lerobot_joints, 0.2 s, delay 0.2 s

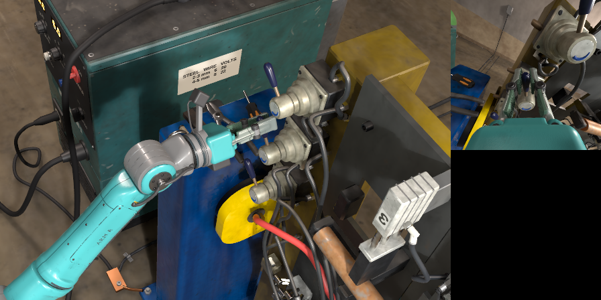R joints 38 20 110 -11 -40 -24, 873 -488 1078, 70 -71 0, -60 -59 53, 14. Camera 90 -535 1977, 61 9 -79, 26 -96 9
{"j1.pos": 38.2, "j2.pos": 20.1, "j3.pos": 110.1, "j4.pos": -11.2, "j5.pos": -40.4, "j6.pos": -23.7, "grip.pos": 14}

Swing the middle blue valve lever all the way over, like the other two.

{"j1.pos": 37.1, "j2.pos": 19.8, "j3.pos": 109.4, "j4.pos": -12.5, "j5.pos": -39.9, "j6.pos": -34.0, "grip.pos": 0}
